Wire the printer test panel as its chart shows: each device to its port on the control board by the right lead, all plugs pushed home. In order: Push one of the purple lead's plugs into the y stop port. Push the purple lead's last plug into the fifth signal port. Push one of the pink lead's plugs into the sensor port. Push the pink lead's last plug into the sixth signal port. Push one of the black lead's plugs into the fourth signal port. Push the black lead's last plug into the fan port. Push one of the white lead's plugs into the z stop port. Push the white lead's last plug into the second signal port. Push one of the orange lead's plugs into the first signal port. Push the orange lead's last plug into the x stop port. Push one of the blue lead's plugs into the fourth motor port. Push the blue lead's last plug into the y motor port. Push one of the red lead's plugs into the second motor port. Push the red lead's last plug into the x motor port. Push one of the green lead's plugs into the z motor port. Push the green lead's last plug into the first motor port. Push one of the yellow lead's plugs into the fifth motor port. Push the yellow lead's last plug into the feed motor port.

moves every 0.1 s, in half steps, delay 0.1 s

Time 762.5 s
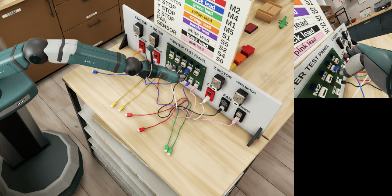C551 R535707454566540563566509426016t515526624i515568625m506544574e396663436

R470474484500502500500
R484486491
hold
hold
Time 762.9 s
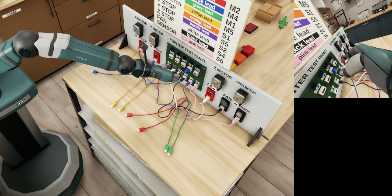C551 R529703451567540563565508425016t515525624i515568625m506544574e391653435

hold
R487498505492496502500
R470494511482492504500
R445486520470484504500
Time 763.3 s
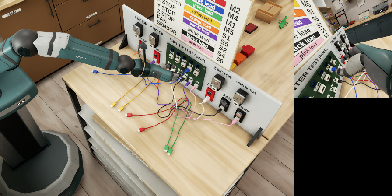C551 R528703451565543562567506426016t515525624i515568625m506544574e390652435

R427486530460478505500
R410494540450470505500
R398508549442464504500
R393532552438460505500
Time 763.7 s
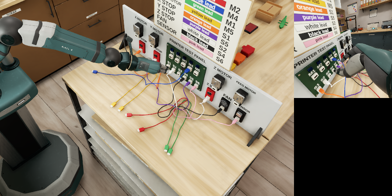C551 R514702456556560557576490436016t515525624i515568625m506544574e381640436

R395554554438458505500
R395564555440456505500
R396562557439454503500
R392552560439450501500
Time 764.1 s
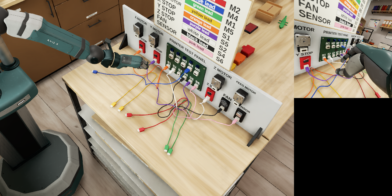C551 R488714466539585536592468476016t515525624i515568625m506544574e370631439

R390542561439448501500
R390536561440446499500
R390532561440444497500
R390532561442442496500
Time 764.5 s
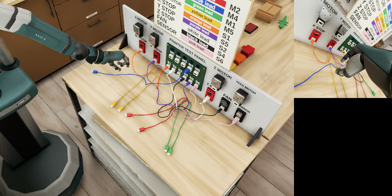C551 R468722475533594512592465519016t515525624i515568625m506544574e361625442

R388532561443440494500
R390536559445436491500
R394542558447436491500
R407542551453442492500
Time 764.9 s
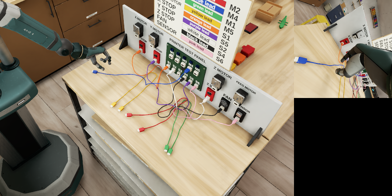C551 R446729484539591488571478567016t515525624i515568625m506544574e352621445

R421538544461450492500
R442528533474462493500
R460518523483476496500
R480510512491488498500
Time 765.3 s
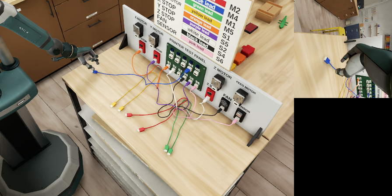C551 R429736492552583479539498592016t515525624i515568625m506544574e348620448

hold
hold
R498498502
R498500500500500500500
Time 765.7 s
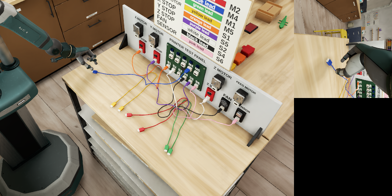C551 R428737493553582479536500593016t515525624i515568625m506544574e348620449

R496512501500498498500
R494526501499496496500
R493534504499496496500
R492536502499496496500
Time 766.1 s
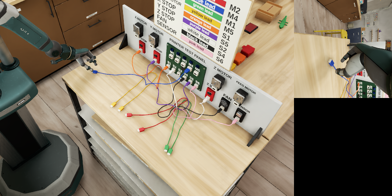C551 R427740494555581480534500594016t515525624i515568625m506544574e350621450

R496530501
R498526500
R498522500
R498520500
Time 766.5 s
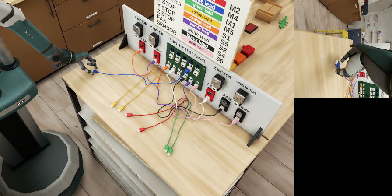C551 R426747494556580480533500594016t515525624i515568625m506544574e354624453

hold
hold
R500504500t501506500i500496500
hold
Rt501506500
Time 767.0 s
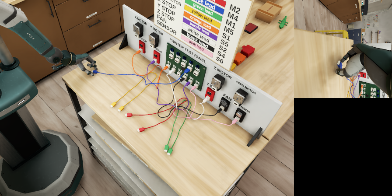C551 R426748494557580481533499594015t514526624i515568625m506544574e356625455

Rt501506500i500495500
Rt501505500i500494500
Rt501505500i501494500
Rt501505500i501492500
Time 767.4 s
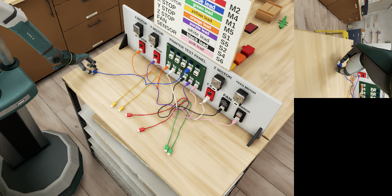C551 R426748494557580481533499594008t514532625i515565626m506544574e356625455

Rt501505500i501491499
Rt501501500i501492499
Rt501504498i501492497m500500499
Rt501508497i502488496m500500497
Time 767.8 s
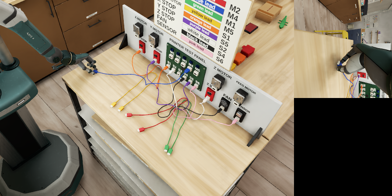C551 R426748494557580481533499594004t515535625i515563627m506544574e356625455

Rt501512496i502486495
Rm500500497
Rm500500497
Rm500500497
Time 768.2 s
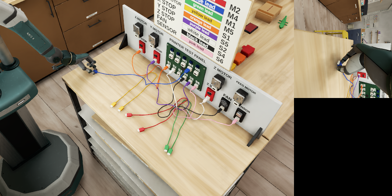C551 R426748494557580481533499594003t515536624i515562626m506544572e356625455

Rm500500497
hold
R501506496499504506500t501509498i502489497m500500497
R503508495503510516500t501507498i502490497m500500497
R507508496507518523500t501506498i501491497m500500497
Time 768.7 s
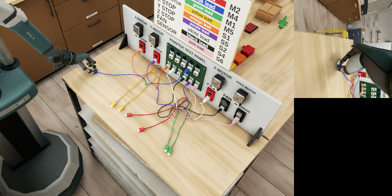C551 R426748494555581480535499594003t515535625i515562626m506544567e356625455

R510508498510526528500i501492498m500500497
R512508499513530532500t501506498i501493498m500500499
R512510499515534532500i501495499m500500501
R512510499516536527500t502507498
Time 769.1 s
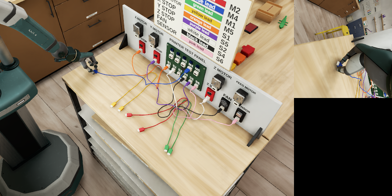C551 R427748495537591480549500587004t514533625i516560625m506544564e356625454

R512510497518536525500m500500502
R512510497519538522500i500498500
R512510497519540522500t504509498
R512512497521540520500m500500501
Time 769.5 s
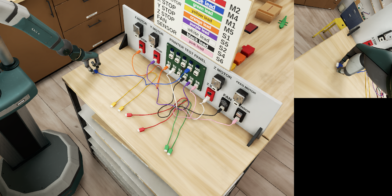C551 R428748496515598485570500572005t512531625i516557625m506544566e357626453

R512512497522540518500
R509512496524540515500
R509512496523540513500m500500501
R507512496525540511500
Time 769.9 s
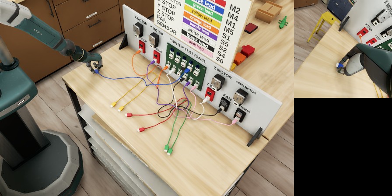C551 R430748496499600501589501546005t512531625i516558625m506544567e358626453

R507512496526540509500
R507512494528540506500
R507514494528538506500
R507514494529538504500
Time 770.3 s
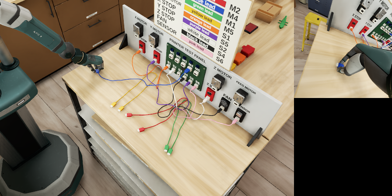C551 R431748496495598521598500520005t512532624i516559626m506544568e359626452

R505516495531536501500t503507499i500496499
R505516495533536499500
R505518495534534499500i501495498
R505518495534532497500
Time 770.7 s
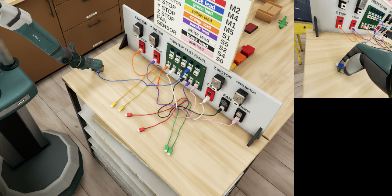C551 R432748496502591542600500494004t513533624i515560626m506544568e360627451

R505520493536530494500
R507520492537528490500
R507520492538526488500
R507520492538524488500
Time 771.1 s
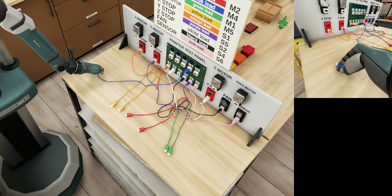C551 R433748495515579560597500476004t517534625i516560625m506544568e363629452

R508520490538522488500
R508518490538518486500
R508518492537516484500
R507518492532512485500
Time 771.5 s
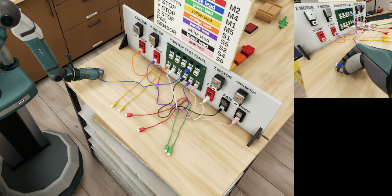C551 R435749495533554577592500460005t518532625i516558625m506544568e372636455

R505516493522508489500
R503512495511504495500
R503510497504502499500
R503510497
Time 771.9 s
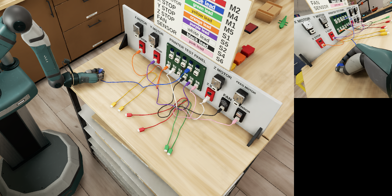C551 R435750494540540582590500456005t518531626i517557624m506544568e379644458

hold
Ri499499500
Rt498513496i500496499
Rt498517495i501492498m500500498
R503500497m500500497
R503484497
R507458496i501490497m500500497
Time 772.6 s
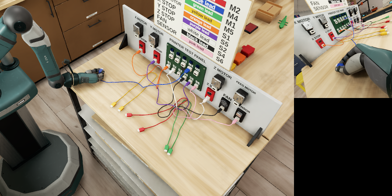C551 R435749494541539582590500456005t518532625i517557625m506544566e379644458

R514434491500504500500t501511497i501491497
R534432476500508500500t501507498i500494498
R562446458500514500500t502507498m500500501
R584460445500516500500i501493498
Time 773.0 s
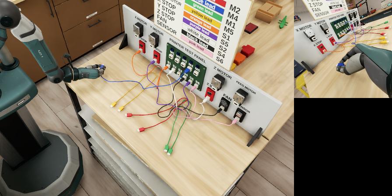C551 R439738492543540581588500453004t516533625i516560626m507544564e371635453

R591464439500518500500m500500502
R591466437498518500500t501508498i501492498m500500501
R590466435498516500500t501509498i501490497m500500499
R592468433500516500500t501510497i502489496
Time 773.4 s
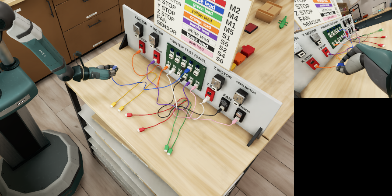C551 R458730481552540576582500443004t517533625i516560626m507544565e371632446

R592468433500516500500t501512497i502488496m500501498
R592468433500514500500t501513496i502488496
R592466433500514500500t501514496i502488496
R594466433500514500500
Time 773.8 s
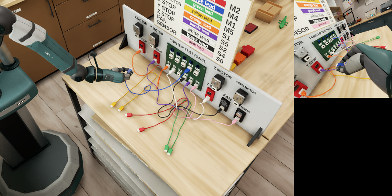C551 R475724470559540570577500436004t517533625i516559625m507545564e373633441

R594468433500512500500
R592468433500512500500
R592466433500512498500
R588468436500510498500
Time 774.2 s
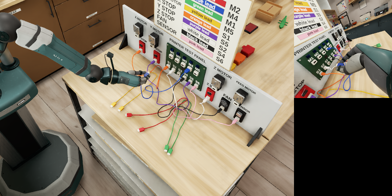C551 R498716455565540564570501428004t517533625i516559626m507545563e378638436

R583472439500510500500
R567476449500508500500
R547482463
R527490476
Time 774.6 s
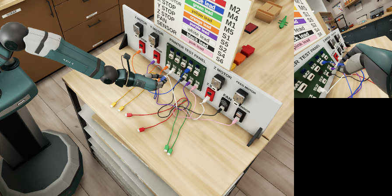C551 R515710444569540560565501424004t517533625i516559626m507545563e385644432

R512496487500502500500t502512496i501489496m500500499
Rt501508498i500493498
Rt501507498i500494498m500499501
Rm500499502
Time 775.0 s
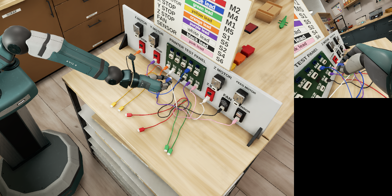C551 R519709441570540559564501423004t518533625i516559625m507545563e386646431

Ri501493498m500499503 B499500500
B493500500
B482500500
B468500500
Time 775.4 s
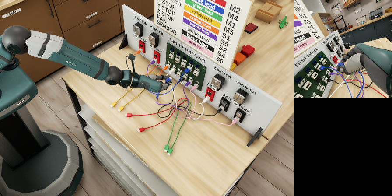C551 R519709441570540559564501423004t518533625i516560626m507544565e386646432

B456500501
B447500501
B440500501
B436500501
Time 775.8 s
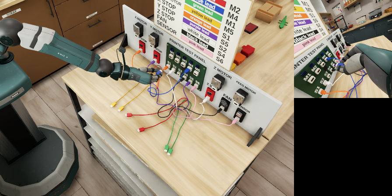C551 R506709454570540559564501423004t518533625i516560626m507544565e374646444

B435500501
Rt499506499 B437500501
B442500501
B450500500
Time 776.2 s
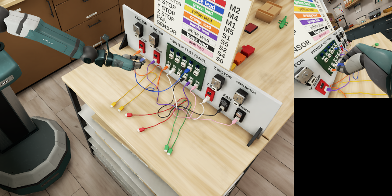C551 R488709474570540559564501423004t517533625i516560626m507544565e355646464

B460500500
R502502498 B473500500
B486500500
hold
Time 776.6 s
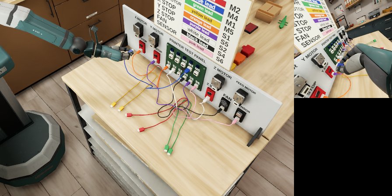C551 R475709487570540559564500423004t517533625i516560626m507544565e343646477

hold
hold
hold
R516498499
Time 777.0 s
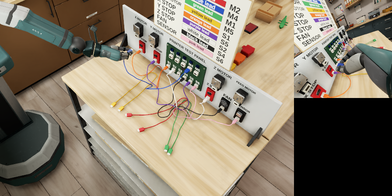C551 R475709488570540559564501423004t517533625i516560626m507544565e343646477

R534498497498500502500
R557500500497498505500
R571500505497498507500
R567508514499498504500t501508498i501492498
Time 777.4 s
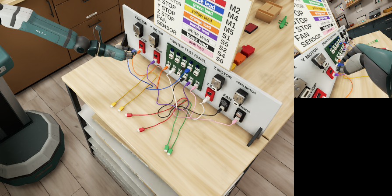C551 R482709488569542559564501424004t517533625i516560626m507544565e346651477

R552516523498496500500t501509497i501491497
R536514525t501510497i501490497m500501499
R525506519500498500500t501511496i502489496m500501498
R518502515t501510497i502490497
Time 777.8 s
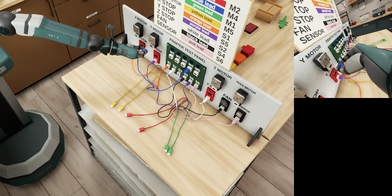C551 R493711492567544560566501425004t517533625i516559626m507544565e354665479

R515500513500498498500t500507498i501493498
R508500508i501494498m500499501
R503498503
Rm500499502
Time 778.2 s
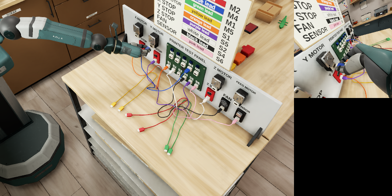C551 R496712495566544561567501426005t517533625i516559626m507545564e356670480

hold
hold
R503500503
R506502507498498498500
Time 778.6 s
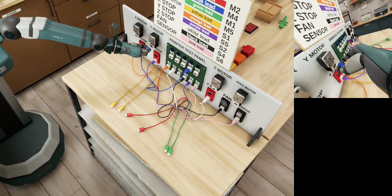C551 R496712495566544561567501426004t517533625i516560625m507544566e356670480

R508502507497498497500
R505500503497498497500
R502500502
R502500502
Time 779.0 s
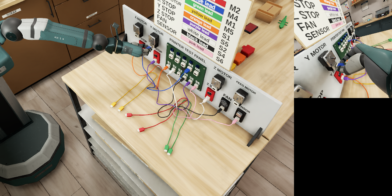C551 R498712497566544561568498427004t517533625i516560625m507544566e356672481

R502500502
hold
hold
Ri501493498
